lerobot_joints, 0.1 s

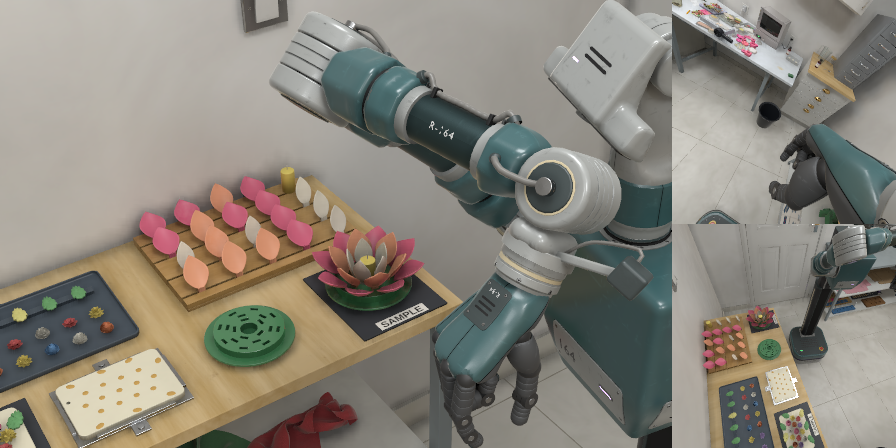R joints 131 10 -78 117 102 -91 109, 300 143 363, -9 10 -99, 99 8 -8, 19, tips 15 23 125, 16 70 126, 6 43 74, -10 40 66, -22 39 60. Torso joints 663. Base. Camera 645 697 1035, -28 -77 -57, -93 37 -5
{"j1.pos": 131.0, "j2.pos": 9.9, "j3.pos": -77.8, "j4.pos": 117.4, "j5.pos": 101.8, "j6.pos": -90.8, "j7.pos": 109.0, "grip.pos": 20, "thumb_x.pos": 15.2, "thumb_y.pos": 22.9, "thumb_z.pos": 124.6, "index_x.pos": 15.5, "index_y.pos": 70.2, "index_z.pos": 125.6, "middle_x.pos": 6.4, "middle_y.pos": 43.5, "middle_z.pos": 74.3, "ring_x.pos": -10.0, "ring_y.pos": 40.2, "ring_z.pos": 66.2, "little_x.pos": -21.7, "little_y.pos": 39.1, "little_z.pos": 59.7, "t1.pos": 662.8, "forward.pos": 0.0, "left.pos": 0.0, "turn_left.pos": 0.0}

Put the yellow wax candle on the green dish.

{"j1.pos": 127.4, "j2.pos": 16.0, "j3.pos": -77.3, "j4.pos": 118.5, "j5.pos": 100.2, "j6.pos": -87.9, "j7.pos": 103.7, "grip.pos": 20, "thumb_x.pos": 15.3, "thumb_y.pos": 22.8, "thumb_z.pos": 124.7, "index_x.pos": 15.4, "index_y.pos": 70.4, "index_z.pos": 125.6, "middle_x.pos": 6.1, "middle_y.pos": 43.6, "middle_z.pos": 73.8, "ring_x.pos": -10.0, "ring_y.pos": 40.2, "ring_z.pos": 66.2, "little_x.pos": -21.4, "little_y.pos": 39.1, "little_z.pos": 59.8, "t1.pos": 663.6, "forward.pos": 0.0, "left.pos": 0.0, "turn_left.pos": 0.0}
